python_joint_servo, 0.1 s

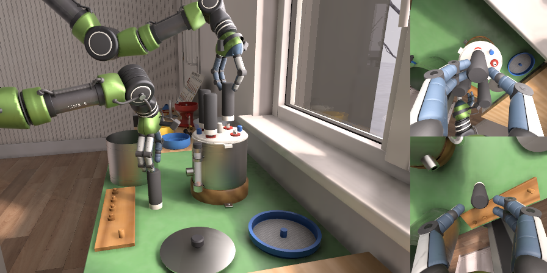R joints -16 -4 102 31 -72 127, 456 -55 138, 0 0 -100, -40 -91 0, 51, tips 0 -34 145, 12 34 146, -12 33 146. L joints -12 38 75 28 -84 137, 696 34 329, 0 0 -100, 51 -86 0, 30, tips 0 24 145, 12 -22 147, -12 -24 146. Torso joints 706. Base. Camera 450 -850 452, 18 94 -29, 98 -19 -1
right.servo_j([-0.284, -0.063, 1.776, 0.543, -1.261, 2.223])
right.gripper.move(0.051)
right.move_thumb(0.000, -0.034, 0.145)
right.move_index(0.012, 0.034, 0.146)
right.move_middle(-0.012, 0.033, 0.146)
left.servo_j([-0.217, 0.660, 1.312, 0.487, -1.460, 2.396])
left.gripper.move(0.030)
left.move_thumb(0.000, 0.024, 0.145)
left.move_index(0.012, -0.022, 0.147)
left.move_middle(-0.012, -0.024, 0.146)
torso.move(0.706)
base.move(0.000, 0.000, 0.000)

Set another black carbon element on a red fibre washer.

left.servo_j([-0.215, 0.659, 1.302, 0.484, -1.449, 2.398])
left.gripper.move(0.015)
left.move_thumb(0.000, 0.012, 0.141)
left.move_index(0.012, -0.013, 0.144)
left.move_middle(-0.012, -0.014, 0.144)
